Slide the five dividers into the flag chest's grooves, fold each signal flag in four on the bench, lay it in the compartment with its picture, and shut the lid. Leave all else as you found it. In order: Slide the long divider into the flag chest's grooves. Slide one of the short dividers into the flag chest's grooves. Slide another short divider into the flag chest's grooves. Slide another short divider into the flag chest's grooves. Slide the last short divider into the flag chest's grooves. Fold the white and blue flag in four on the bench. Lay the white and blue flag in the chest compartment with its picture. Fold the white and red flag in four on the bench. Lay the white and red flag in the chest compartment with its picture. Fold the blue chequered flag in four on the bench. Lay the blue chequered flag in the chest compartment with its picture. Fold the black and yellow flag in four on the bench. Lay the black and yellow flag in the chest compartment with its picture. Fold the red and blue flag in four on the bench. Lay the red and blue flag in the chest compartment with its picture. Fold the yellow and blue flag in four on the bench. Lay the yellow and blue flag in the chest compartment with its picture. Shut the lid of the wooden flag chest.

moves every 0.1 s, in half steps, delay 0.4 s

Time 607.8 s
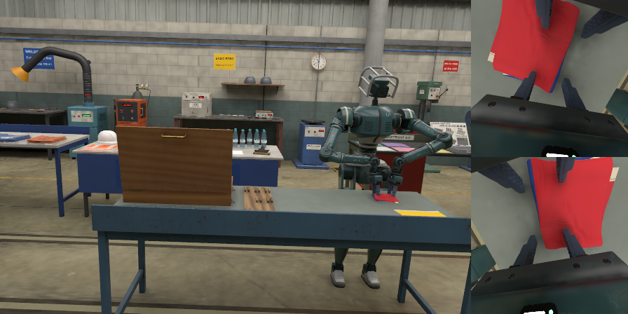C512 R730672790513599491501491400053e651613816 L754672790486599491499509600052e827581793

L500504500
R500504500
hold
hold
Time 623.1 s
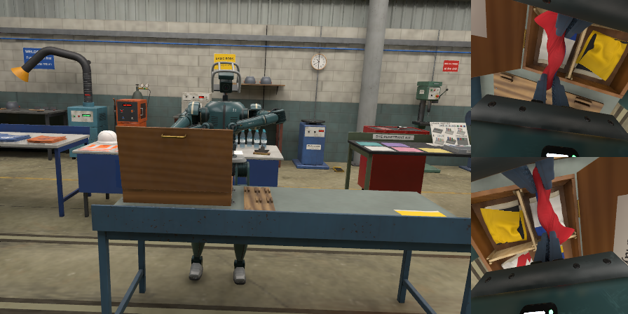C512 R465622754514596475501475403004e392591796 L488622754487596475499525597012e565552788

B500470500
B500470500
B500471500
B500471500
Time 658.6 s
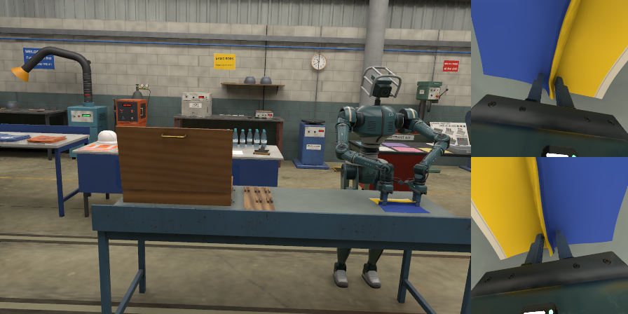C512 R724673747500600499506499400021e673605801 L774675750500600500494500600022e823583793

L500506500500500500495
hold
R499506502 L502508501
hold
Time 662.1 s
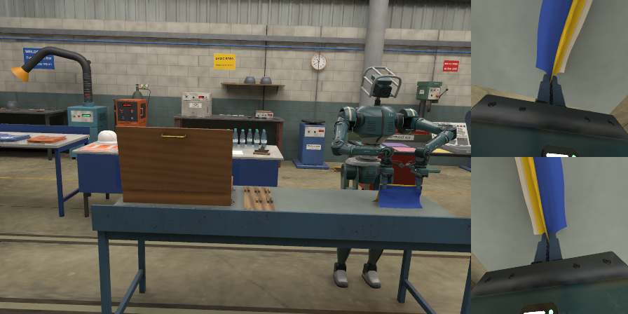C512 R723647748501600496503496400003e665598799 L773648750500600497497503600002e831567792

hold
hold
hold
L500500500498500499500
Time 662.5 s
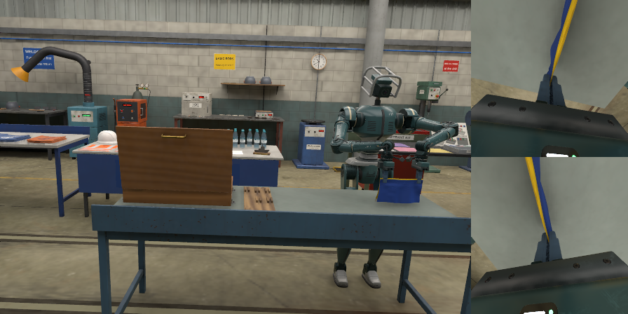C512 R723639749500600495502495400003e664595797 L773639750500600495498505600002e833563793

hold
L500500500
hold
hold
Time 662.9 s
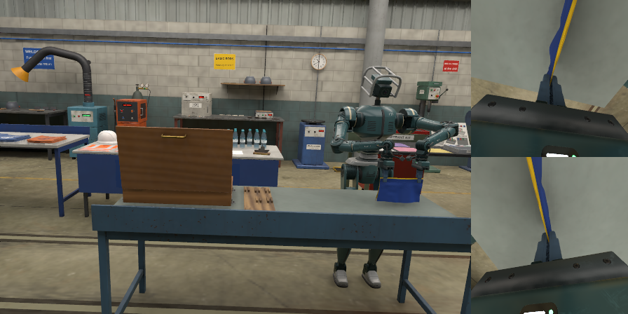C512 R723639749500600496502496400003e664595797 L773639750500600495498505600002e833563793

R499504506496500500500 L499504506498500499500
R500508513494500499500 L500508513494500499500
R501514521489500499500 L500514518489500499500
R501518525487500500500 L500518522487500500500
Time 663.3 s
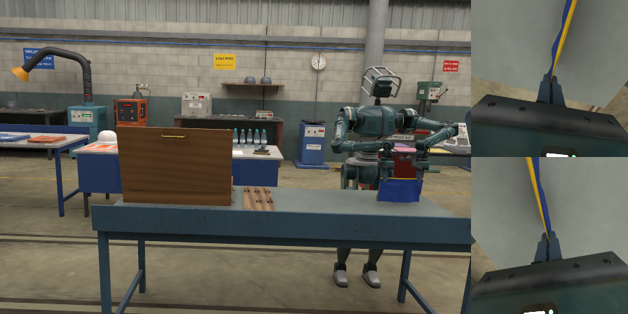C512 R722639749500600496502496400003e664595797 L773639750500600495498505600002e833563793

R500524531482500500500 L500524531482500500500
R500528536480502499500 L500528536480500499500
R501530538480502499500 L499530538482500500500
R499532538483500498500 L501532538484500501500
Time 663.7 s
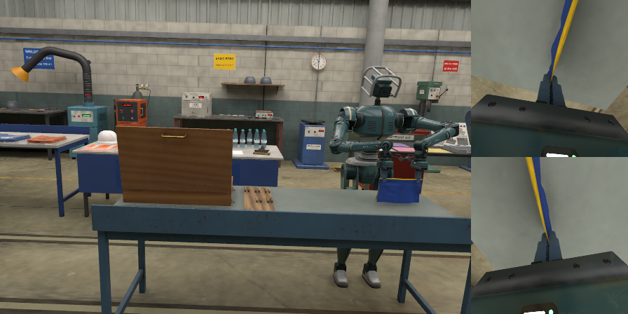C512 R723640751500600491502491400003e662597799 L773641752501600491498509600002e834563793

R499534539485500499500 L500532540484500501500e505514504
R499532538487500500500 L499532538485500499500
R499532538487500500500 L499534538485500499500
R501534538487500500500 L501534538487500500500
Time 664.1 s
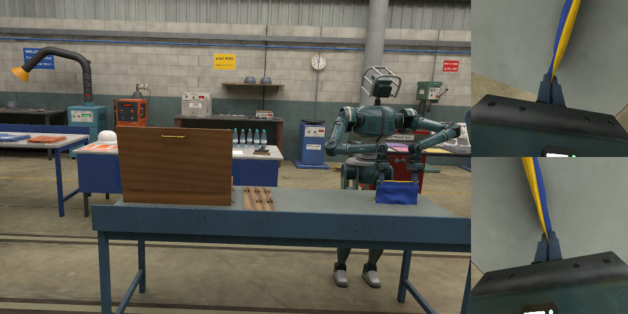C512 R723646759501597477502477403003e656601805 L773647760501597477498523597002e838566795

R499534538487500500500 L501534538487500500500
R501534538487500500500 L499534538487500500500
R501532538488500501500 L499534538489500499500
R499532538489500499500 L499534538491500500500
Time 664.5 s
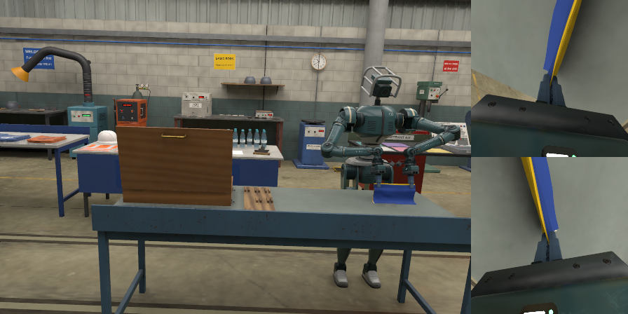C512 R722654768501594465502465406003e651607814 L773655769501594465498535594002e839571797

R499534538491500500500 L499534538491500500500
R499534538491500500500 L499534538491500500500
R502530532 L501530534493500501500
R500524527496500500500 L500524527494500499500
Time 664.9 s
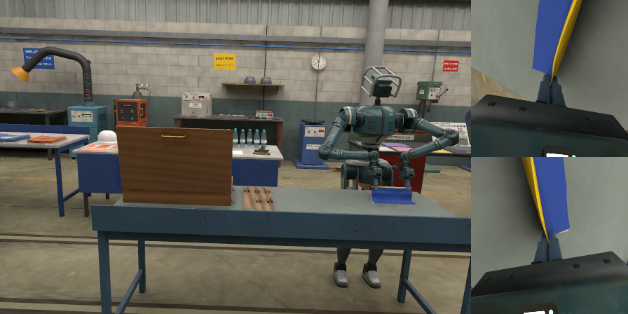C512 R722661775501590457502457410003e649610818 L773661776502590457498543590002e839577798

R499518520496500500500 L500518518496500500500e490516502
R499512515496500500500 L500514513497500501500
R501506507
hold
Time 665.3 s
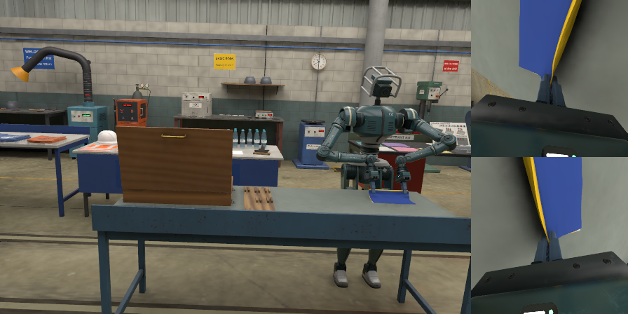C512 R722668783501588452502452412003e648613824 L772668784501588452498548588002e837585800

R500500500 L500500500
hold
R500500500500500500518 L500500500500500500518
hold
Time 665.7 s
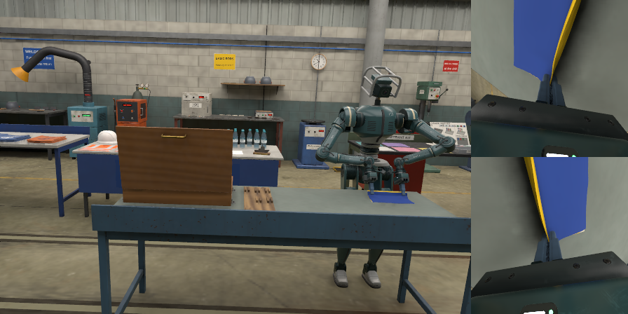C512 R722671786501586450502450414003e648615827 L772671788501586450498550586002e836588800

hold
hold
hold
hold
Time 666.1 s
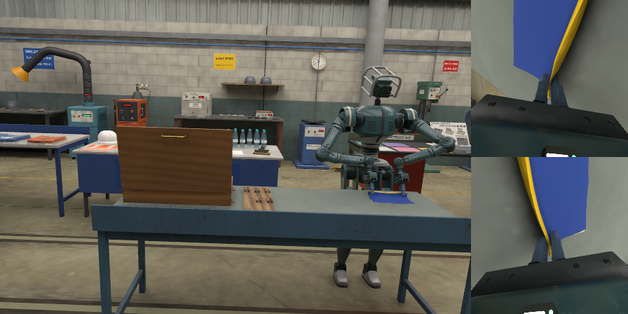C512 R722671787501587450502450414013e648615827 L772671788501587450498550587012e836588800

R499490506504500500540e497492492 L501490507503500499540
R499476511509500500540 L501478512509502500540
R498468517513502500540 L500468509513504500540
R501466521516508499540 L497464505515508501540
R504472520516516499537 L495472491515518501536
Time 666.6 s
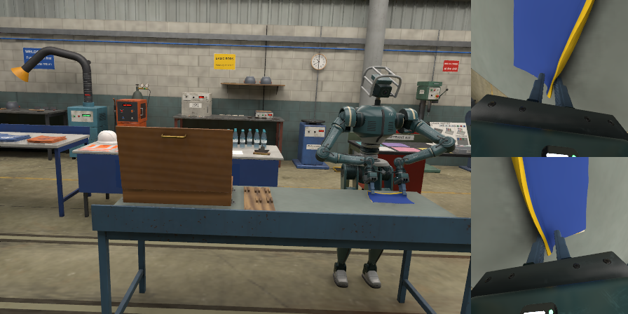C512 R722670787501587451502451413023e648614826 L772670788502587451498549587024e836588800

R506480516514524498500 L494480475515526501500
R506486514512528497500 L492486465513530500500
R509490513511530496500 L491488464512532499500
R510492512509530495500 L490490466512532499500
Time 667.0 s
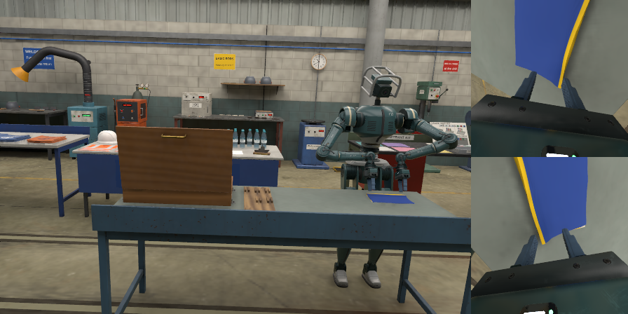C512 R722664790500591459497459409055e648613825 L772664789499591459502541591055e839582800

R511492510510530494500 L488492465512530499500e491456487
R512492508510530494500 L486494464512530499500
R514492507510530494500 L485492466510532498500
R515494505508528493500 L486492469511532496500
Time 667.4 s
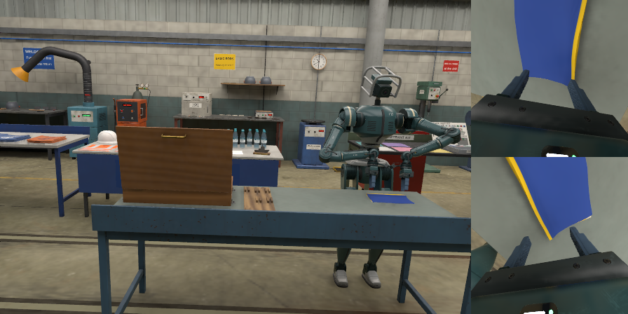C512 R724661794495595468477468408078e652616824 L771661782491595469523532592078e841573798

R517494506508528493500 L484492470511532496500
R518494504506530492500 L481494471511532496500
R519496502505530494500 L480496472509532495500
R521500502505530494500 L479498474506532496500
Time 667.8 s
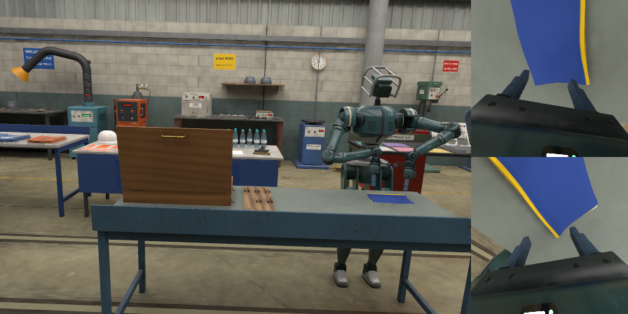C512 R727659796493597478453477415078e659621825 L768659774485597482547523585078e837564794

R522500500504532493500 L477500478506532496500
R521502497504532493500 L477502482508532497500
R524504496502530492500 L477504484507532495500
R525504494502530492500 L475506488506532496500
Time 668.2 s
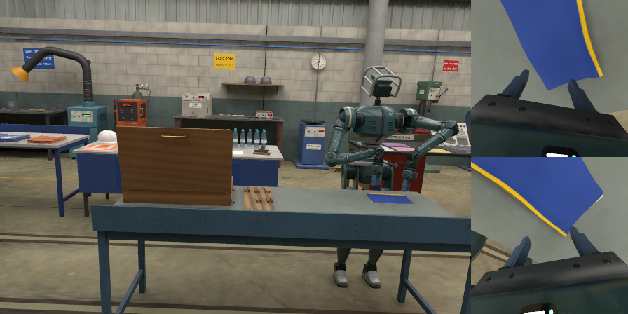C512 R731658796494599484434484427078e665624827 L763658767485599492567516573078e830562792

R523506494501532494500 L474506490506532496500
R522508491501532494500 L478508491504532495500
R523510489499530493500 L478510494504532495500e461510494
R522510486499532493500 L478510496504532495500
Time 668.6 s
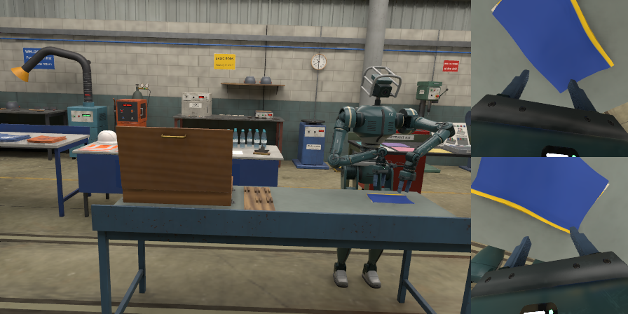C512 R736659796496599487419489442078e670626829 L759659764487599501581511558078e825564790

R523508485498532495500e525504503 L477510498503532495500
R521508484498532495500e524504501 L480510499503532495500
R518508482498530495500 L482508500503532495500
R515508483498526495500 L484508501503528495500
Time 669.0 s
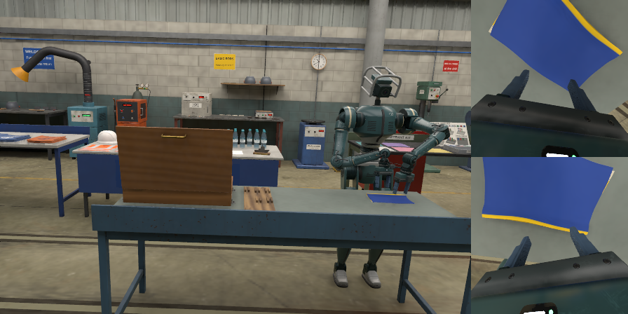C512 R741661794498599488407494463078e676629831 L754661762490599508593506537078e817568789

R513506486498522495500 L488506501502522496500
R509506491497518496500 L491504500501516498500
R506504492499512497500 L493504501501512498500
R504502495498506499500
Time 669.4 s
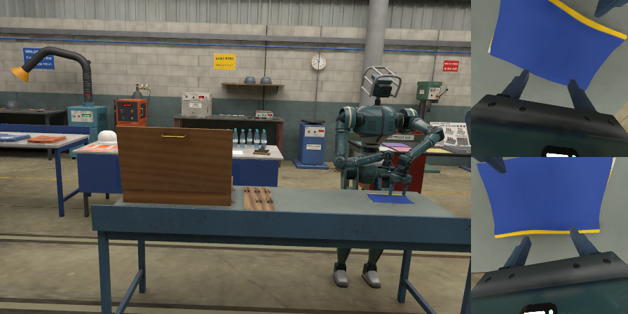C512 R745663790500599487401498488078e683630832 L749663762497599513599501511078e807571788

R501500498
R500500500500500500500
hold
hold
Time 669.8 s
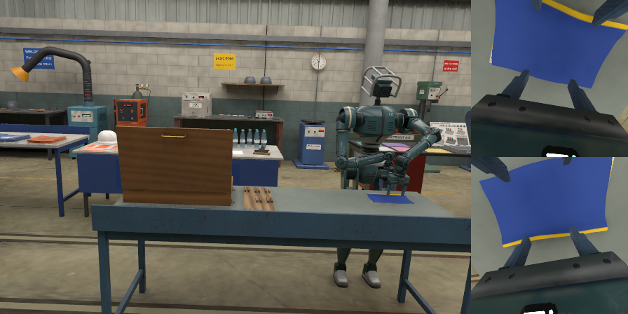C512 R747664788500599486400500497078e685631833 L747664762500599514600500502078e804573788

hold
R500508500 L500508500500502500500
R498518499500502500500 L498520499
R496530498 L494532499500502500500
R495536496500504500500 L492536498500504500500
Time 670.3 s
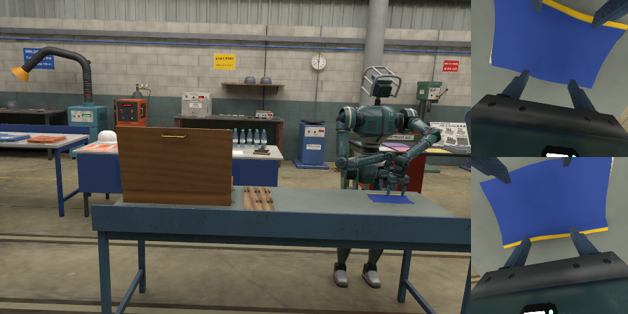C512 R747664788500599486400500498078e685631833 L748664762500599514600500502078e804573788

R497534496 L494532499
R499524497 L496524500500502500500
R498512499 L497512501
R498504499
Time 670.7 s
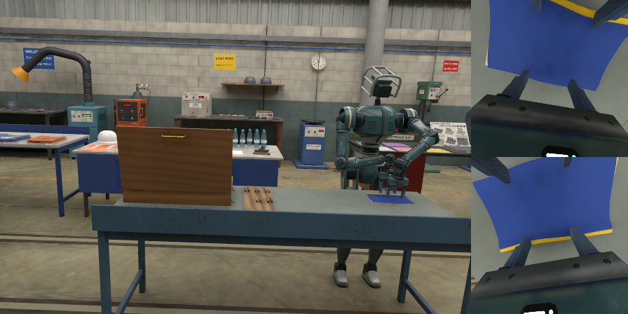C512 R747668788500599486400500499078e684631834 L747669762500599514600500501078e802576789

R500500500 L501500498
hold
hold
hold
